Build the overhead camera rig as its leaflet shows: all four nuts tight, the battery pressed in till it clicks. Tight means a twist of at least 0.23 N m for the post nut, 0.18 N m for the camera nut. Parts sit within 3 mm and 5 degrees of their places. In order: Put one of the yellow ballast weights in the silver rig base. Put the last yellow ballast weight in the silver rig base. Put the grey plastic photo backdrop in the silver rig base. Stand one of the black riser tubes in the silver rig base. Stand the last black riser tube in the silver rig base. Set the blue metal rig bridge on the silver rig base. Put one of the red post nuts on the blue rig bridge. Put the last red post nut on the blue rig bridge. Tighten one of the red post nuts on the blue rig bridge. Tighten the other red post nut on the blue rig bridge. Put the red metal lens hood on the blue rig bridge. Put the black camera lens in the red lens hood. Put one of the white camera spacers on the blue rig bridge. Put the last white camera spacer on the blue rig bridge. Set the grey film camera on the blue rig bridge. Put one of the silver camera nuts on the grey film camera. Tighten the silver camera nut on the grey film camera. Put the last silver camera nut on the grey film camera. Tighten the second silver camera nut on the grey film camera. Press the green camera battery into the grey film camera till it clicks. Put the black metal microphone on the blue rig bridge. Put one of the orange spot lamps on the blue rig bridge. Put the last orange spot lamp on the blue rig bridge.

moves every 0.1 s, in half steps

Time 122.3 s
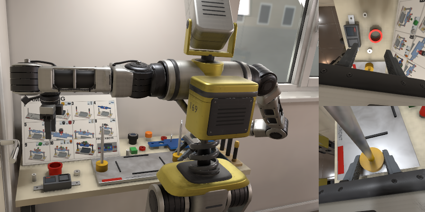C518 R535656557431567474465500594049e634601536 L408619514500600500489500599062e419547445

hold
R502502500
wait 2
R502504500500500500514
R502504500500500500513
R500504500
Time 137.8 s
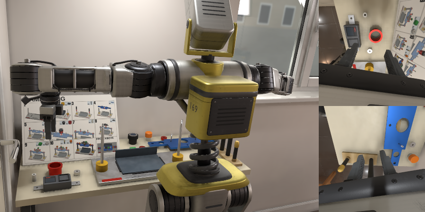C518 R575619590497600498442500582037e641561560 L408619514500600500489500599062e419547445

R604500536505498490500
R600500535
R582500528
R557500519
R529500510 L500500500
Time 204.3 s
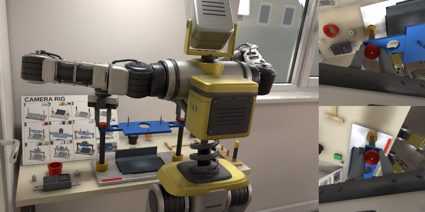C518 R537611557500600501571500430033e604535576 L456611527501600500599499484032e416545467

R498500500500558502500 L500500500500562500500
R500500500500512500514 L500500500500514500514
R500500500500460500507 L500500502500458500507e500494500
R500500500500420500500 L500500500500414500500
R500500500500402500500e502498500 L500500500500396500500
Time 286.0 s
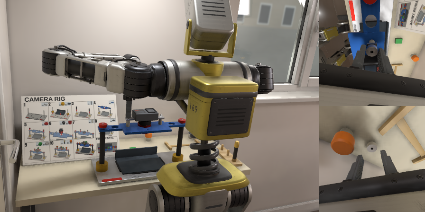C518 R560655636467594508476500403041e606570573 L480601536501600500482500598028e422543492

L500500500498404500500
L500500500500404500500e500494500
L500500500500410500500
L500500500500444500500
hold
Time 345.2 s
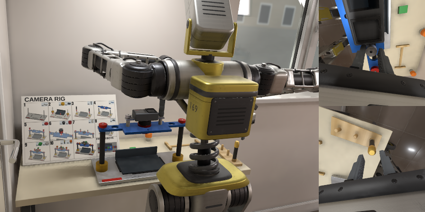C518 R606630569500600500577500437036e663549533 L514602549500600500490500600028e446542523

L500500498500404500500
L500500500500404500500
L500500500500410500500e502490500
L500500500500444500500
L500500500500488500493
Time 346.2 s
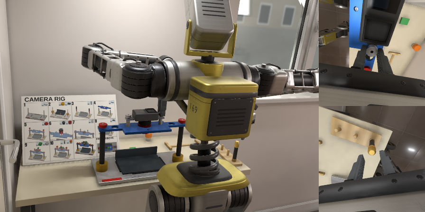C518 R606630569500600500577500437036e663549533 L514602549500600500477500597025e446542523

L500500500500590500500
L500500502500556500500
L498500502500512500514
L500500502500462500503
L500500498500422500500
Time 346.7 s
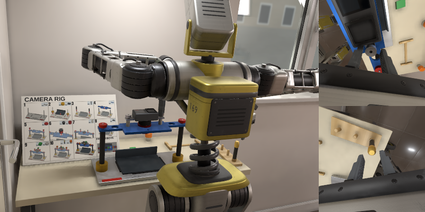C518 R606630569500600500577500437036e663549533 L514602549500600500508500600029e446543523

L500500498500406500500e500492500
L500500500500404500500
L500500500500404500500
L500500500500412500500
L500500500500446500500
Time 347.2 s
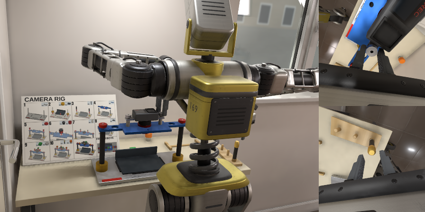C518 R606630569500600500577500437036e663549533 L514602549500600500428500569028e446542523

L500500500500488500493
L500500500500538500500
L500500500500576500500
L500500500500592500500
L498500500500596500496
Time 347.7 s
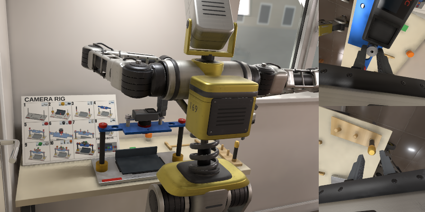C518 R606630569500600500577500437036e663549533 L514602549500600500460500592024e446542523

L498500500500596500500e502494500
L498500500500590500500
L498500502500556500500
L498500502500512500514
L498500502500462500504
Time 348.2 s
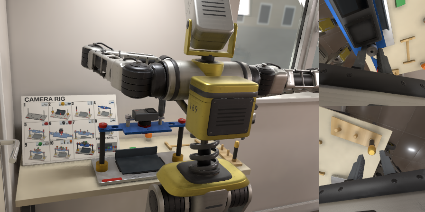C518 R606630569500600500577500437036e663549533 L514602549500600500519500598024e446542523

L498500502500422500500
L500500500500406500500
L502500500500404500500
L500500500500404500500
L500500500500410500500
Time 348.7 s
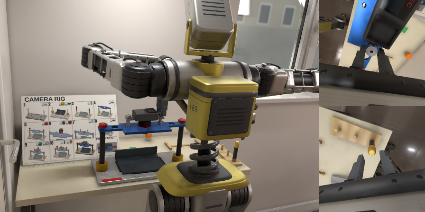C518 R606630569500600500577500437036e663549533 L514602549500600500440500580028e446542523

L500500498500444500500
L500500498500488500493
L500500500500538500500
L500500502500578500500
L500500502500594500500e504494502
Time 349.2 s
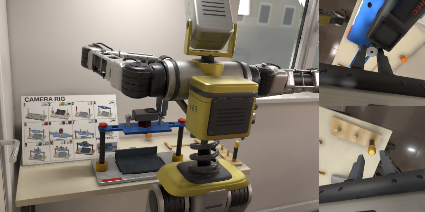C518 R606630569500600500577500437036e663549533 L514602549500600500444500583025e446542523

L500500502500596500495
L500500502500596500500
L500500502500588500500
L500500502500554500500
L500500502500520500500
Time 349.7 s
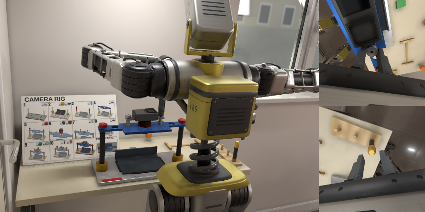C518 R606630569500600500577500437036e663549533 L514602549500600500519500598025e446542523

hold
hold
L500500502500458500514
L500500502500418500503
L500500500500404500500
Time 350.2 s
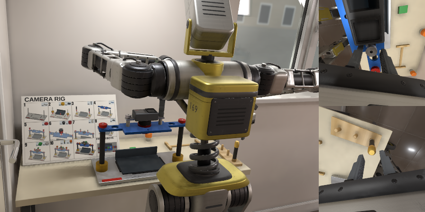C518 R606630569500600500577500437036e663549533 L514602549500600500491500600028e446542523

L500500498500404500500
L500500500500404500500
L500500500500410500500
L500500500500444500500
L500500500500488500493
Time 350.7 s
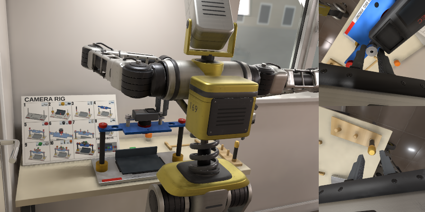C518 R606630569500600500577500437036e663549533 L514602549500600500423500564028e446542523

L500500500500538500500
L500502500500576500500e500498500
L500502500500594500500
L498500500500596502500
L498500500500596500495
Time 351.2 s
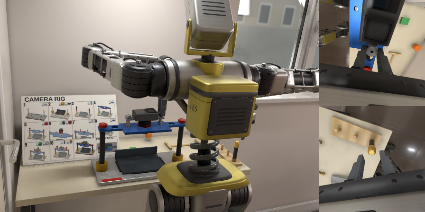C518 R606630569500600500577500437036e663549533 L514602549500600500477500597024e446542523

L498500500500590500500
L498500502500556500500
L498500502500512500515
L498500502500462500504
L500500498500422500500
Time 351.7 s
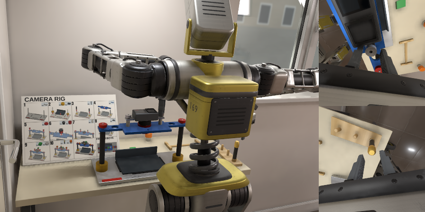C518 R606630569500600500577500437036e663549533 L514602549500600500508500600031e446543523

L500500498500406500500e502488500
L500500500500404500500
L500500500500404500500
L500500500500410500500
L500500500500444500500
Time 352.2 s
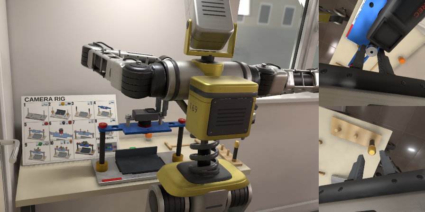C518 R606630569500600500577500437036e663549533 L513602549500600500427500569028e446541523

L502500500500488500493
L502500500500538500500
L500500500500578500500
L500500500500594500500
L500500500500596500500
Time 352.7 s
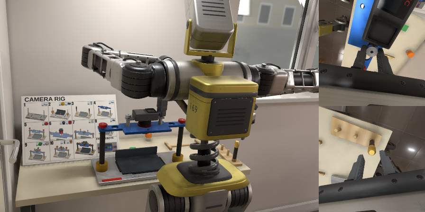C518 R606630569500600500577500437036e663549533 L514602549500600500460500592025e446542523

L500500500500596500495
L500500500500590500500
L500500502500556500500
L500500502500512500515
L500500502500462500503
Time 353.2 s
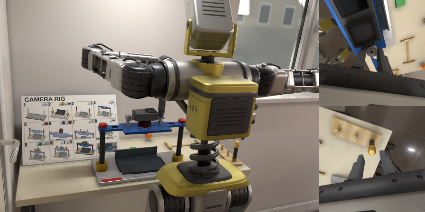C518 R606630569500600500577500437036e663549533 L514602549500600500519500598027e446543523

L500500502500422500500
L500500498500406500500e500492500
L500500498500404500500
L500500500500404500500
L500500500500412500500
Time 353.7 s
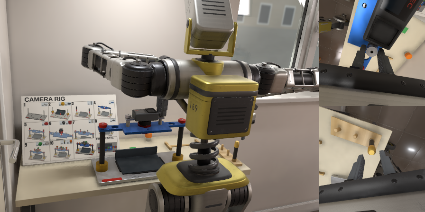C518 R606630569500600500577500437036e663548533 L514602549500600500440500580028e446542523

L500500500500446500500
L500500500500488500493
L500500500500538500500
L500500500500576500500
L500500500500592500500
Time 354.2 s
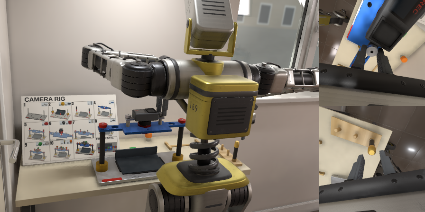C518 R606630569500600500577500437036e663548533 L514602549500600500444500583025e446542523

L500500500500596500495
L498500500500596500500e502494500
L498500500500590500500
L498500502500556500500
L498500502500512500515
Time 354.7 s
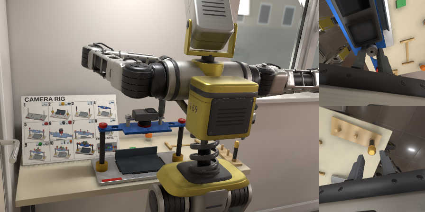C518 R606630569500600500577500437036e663549533 L514602549500600500519500598025e446542523

L498500502500462500503
L500500500500422500500
L500500498500406500500
L500500500500404500500
L500500500500404500500
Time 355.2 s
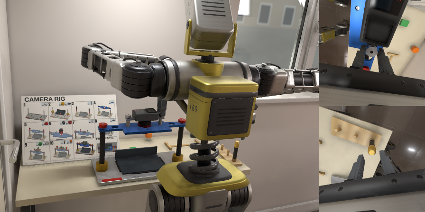C518 R606630569500600500577500437036e663549533 L513602549500600500455500590028e446542523

L500500500500410500500
L500500500500444500500
L500500500500488500493
L500500500500538500500
L500500500500578502500
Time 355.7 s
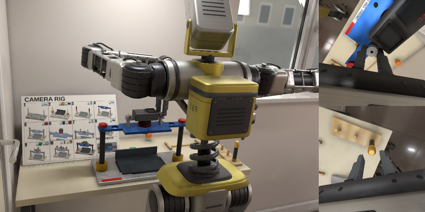C518 R606630569500600500577500437036e663549533 L514602549500600500426500567024e446542523

L500500500500594500500e504494502
L500500500500596500496
L500500500500596500500
L500500502500588500500
L500500502500554500500
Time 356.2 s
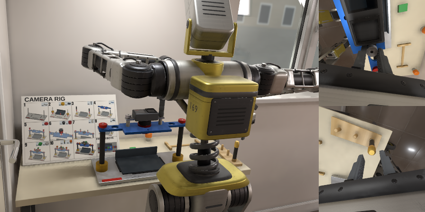C518 R606630569500600500577500437036e663549533 L514602549500600500512500599024e446542523

L500500502500512500514
L500500502500464500504
L500500498500424500500
L500500498500406500500
L500500500500404500500
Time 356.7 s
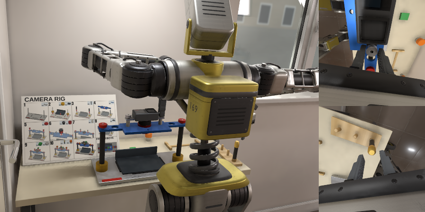C518 R606630569500600500577500437036e663549533 L514602549500600500472500596028e446542523

L500500500500404500500
L500500500500410500500
L500500500500444500500
hold
hold
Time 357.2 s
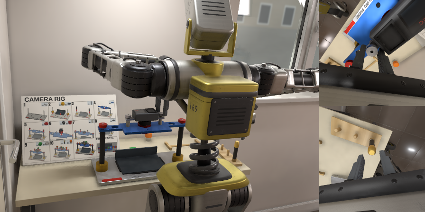C518 R606630569500600500577500437036e663549533 L514602549500600500422500562028e446542523

hold
L500500500500542500493
L500500500500582500500e500498500
L500500500500594500500
L498500500500596500500
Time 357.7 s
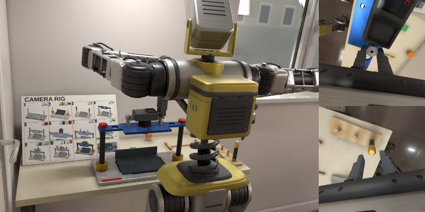C518 R606630569500600500577500437036e663548533 L514602549500600500460500592025e446542523

L498500500500596500494
L498500500500588500500
L498500502500554500500
L498500502500512500515
L498500502500462500503
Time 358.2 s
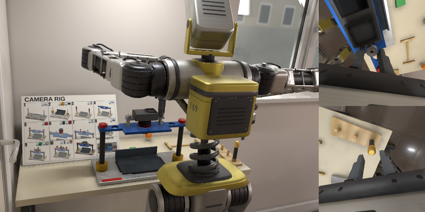C518 R606630569500600500577500437036e663549533 L514602549500600500518500598039e446543523

L500502498498424500500e500494500
L500500498500406500500
L500500500500404502500
L500500500500404500500
L500500500500410500500
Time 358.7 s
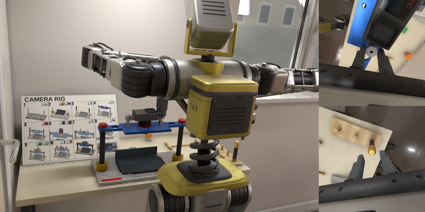C518 R606630569500600500577500437036e663549533 L513602549500600500440500580028e446542523

L500500500500444500500
L502500500500488500493
L502500500500538500500
L500500500500578500500
L500500500500594500500
